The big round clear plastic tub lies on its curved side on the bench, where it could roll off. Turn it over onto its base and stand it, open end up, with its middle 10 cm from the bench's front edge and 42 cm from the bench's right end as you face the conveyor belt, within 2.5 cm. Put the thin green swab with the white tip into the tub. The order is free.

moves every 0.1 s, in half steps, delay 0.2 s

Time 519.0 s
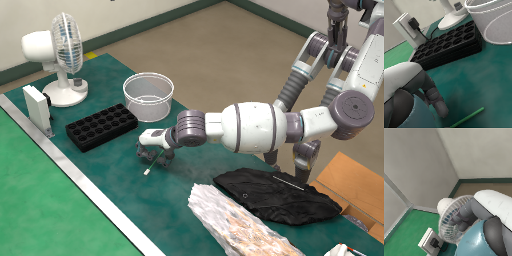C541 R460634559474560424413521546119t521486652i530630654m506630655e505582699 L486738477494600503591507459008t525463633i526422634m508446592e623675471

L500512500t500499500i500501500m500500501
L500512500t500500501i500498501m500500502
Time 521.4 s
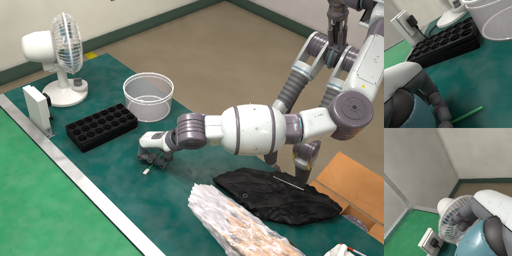C541 R460634559474560424413521546119t521486652i530630654m506630655e505582699 L486741477494600503591507459000t524453633i528434635m509446593e623676471

L500502500t501496498
L500494500m500500496
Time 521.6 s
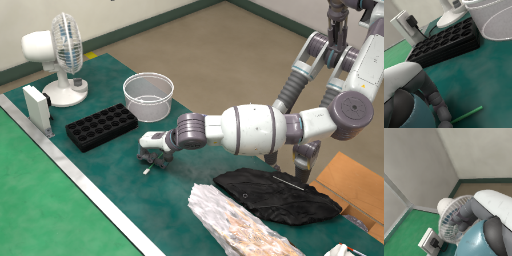C541 R460634559474560424413521546119t521486652i530630654m506630655e505582699 L486741477494600503591507459000t524453633i528434635m509446592e623676471

L500486500m500500496
L500476500i501505498m500500496
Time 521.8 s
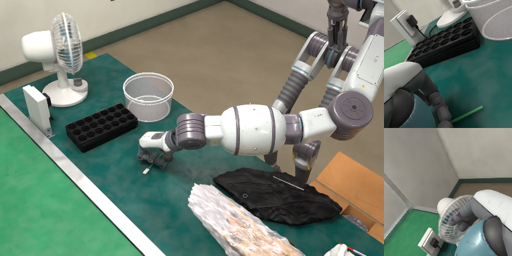C541 R460634559474560424413521546119t521486652i530630654m506630655e505582699 L486741477494600503591506459000t524453632i528434635m509446589e622676471

L500472500m500500496
L500462500
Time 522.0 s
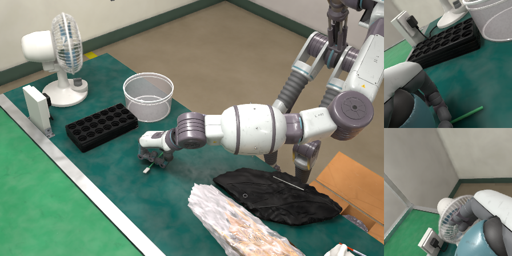C541 R460634559474560424413521546119t521486652i530630654m506630655e505582699 L486740477494600503591506459000t524453632i528435635m509446587e623676471

L498456501m500500496
L498452501
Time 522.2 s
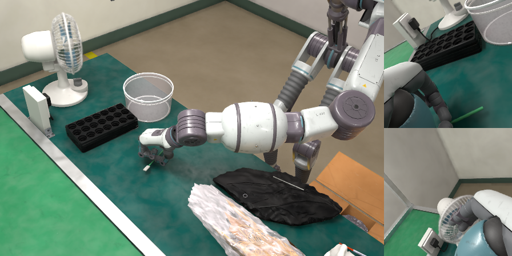C541 R460634559474560424413521546119t521486652i530630654m506630655e505582699 L486737477494600503591506459000t524453632i528435635m509446584e623675470

L500458500500500500500m500499497
L500472500e503482490
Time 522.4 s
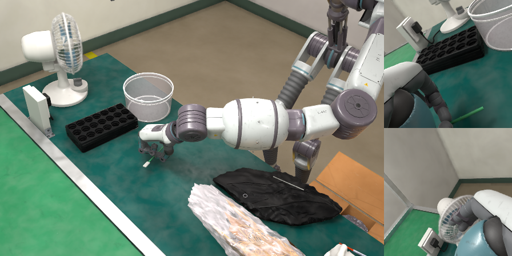C541 R460634559474560424413521546119t521486652i530630654m506630655e505582699 L486732477494600503591507459000t524453632i528435635m509446583e623673469

hold
Lm500499499
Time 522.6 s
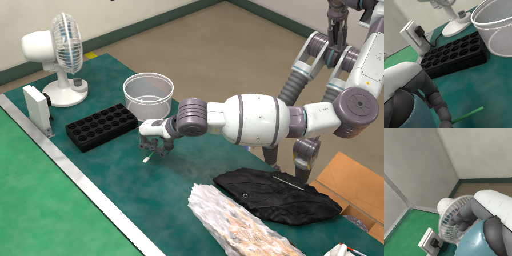C541 R460634559474560424413521546119t521486652i530630654m506630655e505582699 L486727477494600503591507459000t524453632i528435635m509446580e623671468

hold
hold
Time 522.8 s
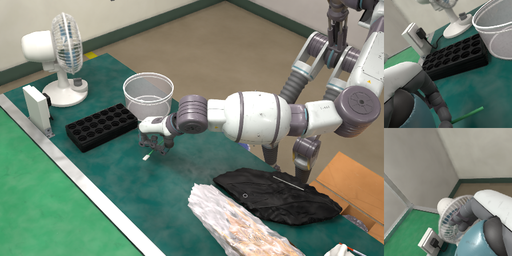C541 R460634559474560424413521546119t521486652i530630654m506630655e505582699 L486726477494600503591507459000t524453632i528435635m509445580e623669467

hold
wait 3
L497482514
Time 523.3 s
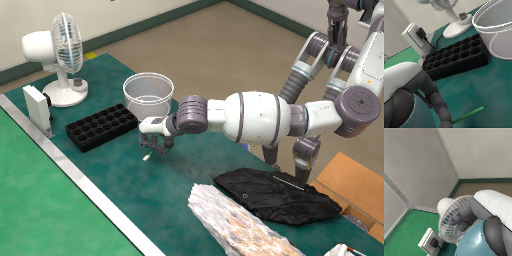C541 R460634559474560424413521546119t521486652i530630654m506630655e505582699 L486726477494600503591507459000t524453632i528435635m509444579e623669468

L494462530
L493436550
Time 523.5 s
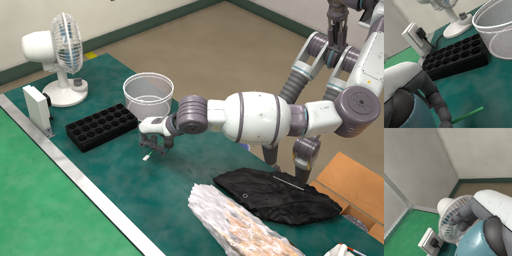C541 R460634559474560424413521546119t521486652i530630654m506630655e505582699 L486726477494600503591507459000t524453632i528435635m509444579e623669468

L491424563499500498500
L489420574499502496500e479454495
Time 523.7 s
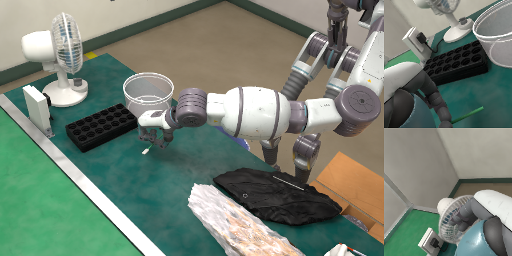C541 R460634558474560424413521546119t521486652i530630654m506630655e505582699 L485721481494600503591507459000t524453632i528435635m509444579e623668467

L488426581499502496500
L485436591499500496500
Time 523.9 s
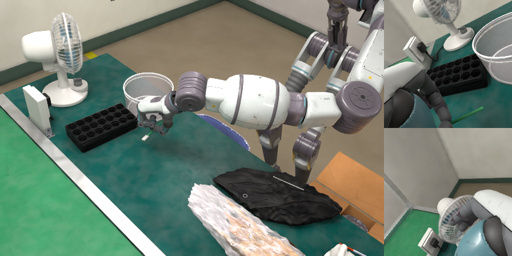C541 R460634559474560424413521546119t521486652i530630654m506630655e505582699 L484712489495600503591506459000t524453632i528435635m509444579e622665466

L484450602499500496500
L484464606
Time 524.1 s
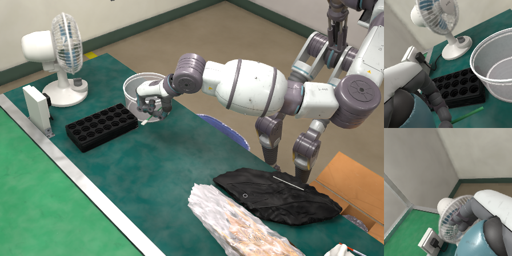C541 R460634559474560424413521546119t521486652i530630654m506630655e505582699 L483704497496600502591504459000t524453632i528435635m509444579e619660466

L483476609499502498500e457482522
L483484611499502496500e453482528
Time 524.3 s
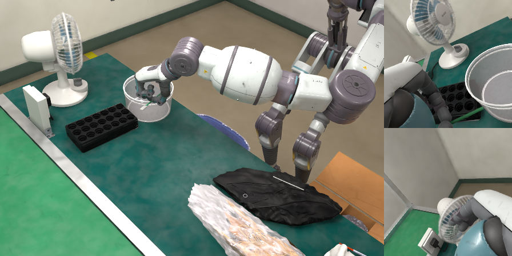C541 R460634559474560424413521546119t521486652i530630654m506630655e505582699 L481699509497600501591503459000t524453632i528435635m509444579e615657468

L482488613e450488533
L483506611499500498500e450502538
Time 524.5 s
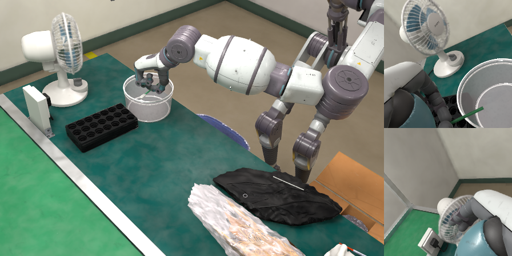C541 R460634559474560424413521546119t521486652i530630654m506630655e505582699 L479697520498600501591502458000t524453632i528435635m509444579e611655470

L484528602499500498500e456512538
L490560576e471528532
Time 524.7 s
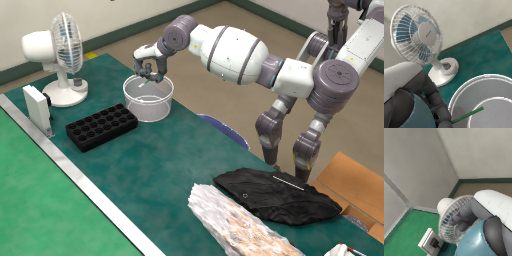C541 R460634559474560424413521546119t521486652i530630654m506630655e505582699 L478697532499600500591501458000t524453632i528435635m509444579e606654474

L494590547e488546526
L496608518e501558521
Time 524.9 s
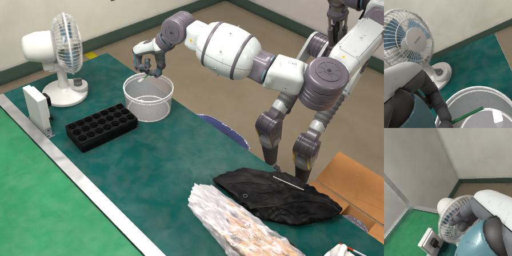C541 R460634559474560424413521546119t521486652i530630654m506630655e505582699 L476700543500600499591500458000t524453632i528435635m509444579e601655478

L498610505e506558517
L499598498e509550514
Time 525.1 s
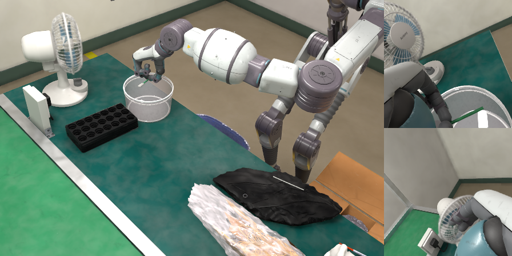C541 R460634559474560424413521546119t521486652i530630654m506630655e505582699 L476711547500600499591499458000t524453632i528435635m509444579e599659481

L500582500
L500562500
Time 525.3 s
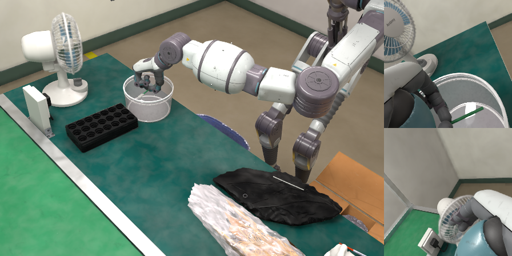C541 R460634559474560424413521546119t521486652i530630654m506630655e505582699 L476723547500600500591500458000t524453632i528435635m509444579e599665483

L501550502
L499540498
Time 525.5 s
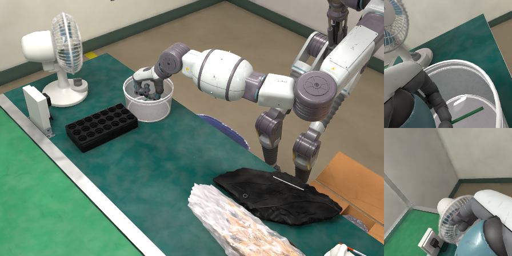C541 R460634559474560424413521546119t521486652i530630654m506630655e505582699 L475731547500600500591500458000t524453632i528435635m509444579e600670484

L499534498
L500520500
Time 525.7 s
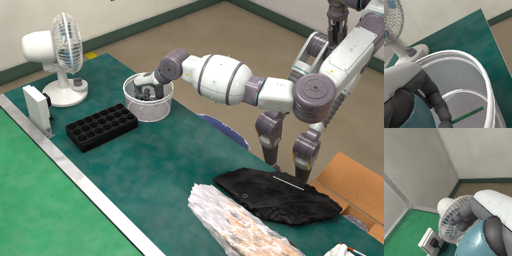C541 R460634559474560424413521546119t521486652i530630654m506630655e505582699 L476736547500600500591500458000t524453632i528435635m509444579e601673485

L500506500
hold
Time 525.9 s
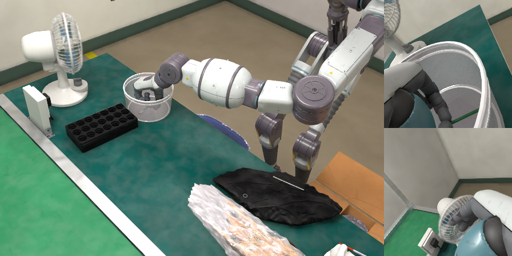C541 R460634559474560424413521546119t521486652i530630654m506630655e505582699 L476739547500600500591500458000t524453632i528435635m509444579e601675486

hold
Lt500497499
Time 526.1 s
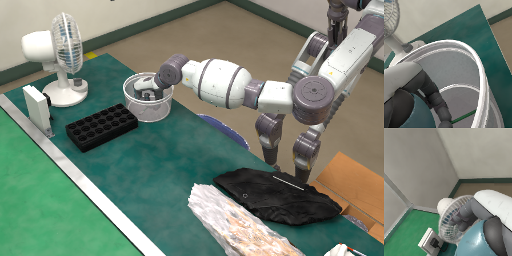C541 R460634559474560424413521546119t521486652i530630654m506630655e505582699 L476739547500600500591500458000t524453632i528435635m509444579e601676487

Lt500499500i500501499
Lt500501500i500499500
hold
